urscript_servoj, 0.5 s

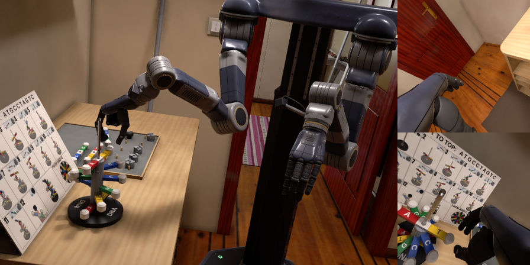R joints -20 41 42 88 -58 -90 46, 516 -381 947, 5 -2 -100, 15 -99 3, 28, tips 15 25 124, 24 68 125, 6 68 125, -10 40 66, -21 39 59. L joints -9 18 -5 114 -7 -96 12, 472 126 951, 0 0 -100, -100 0 0, 96, tips 15 12 123, 21 -106 124, 4 -106 125, -13 -107 122, -28 -104 102. Torso joints 615. Base. Camera 1460 254 1417, -87 -35 -35, -41 90 12
servoj([-0.3505, 0.7116, 0.7329, 1.5354, -1.0064, -1.5664, 0.8114]) # right
rq_move(179) # right
set_thumb([0.015, 0.025, 0.124]) # right
set_index([0.024, 0.068, 0.125]) # right
set_middle([0.006, 0.068, 0.125]) # right
set_ring([-0.010, 0.040, 0.066]) # right
set_little([-0.021, 0.039, 0.059]) # right
servoj([-0.1635, 0.3188, -0.0930, 1.9849, -0.1279, -1.6732, 0.2065]) # left
rq_move(0) # left
set_thumb([0.015, 0.012, 0.123]) # left
set_index([0.021, -0.106, 0.124]) # left
set_middle([0.004, -0.106, 0.125]) # left
set_ring([-0.013, -0.107, 0.122]) # left
set_little([-0.028, -0.104, 0.102]) # left
set_torso([0.615])
set_base([0.000, 0.000, 0.0000])

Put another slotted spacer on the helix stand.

servoj([-0.4890, 0.3794, 0.9075, 1.8981, -0.9342, -1.7209, 1.0942]) # right
rq_move(177) # right
set_index([0.024, 0.069, 0.125]) # right
set_middle([0.006, 0.070, 0.125]) # right
set_little([-0.021, 0.040, 0.059]) # right
servoj([-0.1635, 0.3196, -0.0929, 1.9829, -0.1278, -1.6722, 0.2066]) # left
set_base([0.000, 0.000, 0.0003])
